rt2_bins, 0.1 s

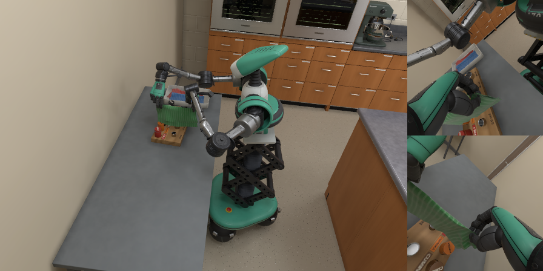R 574 88 223, 6 -1 -100, 2 100 0, 0, tips 16 42 122, 23 55 125, 6 53 124, -10 43 56, -22 42 51. L 379 97 226, 4 0 -100, 1 100 0, 0, tips 16 -43 122, 23 -57 124, 5 -55 124, -10 -43 56, -22 -42 51. Base. Camera 254 1533 1190, 3 -78 -62, -99 -9 7

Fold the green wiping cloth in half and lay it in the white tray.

0 128 128 128 128 128 128 255 128 128 128 128 128 128 128 128 128 128 128 128 128 128 128 128 128 128 128 128 128 255 128 128 128 128 128 128 128 128 128 128 128 128 128 128 128 128 110 128
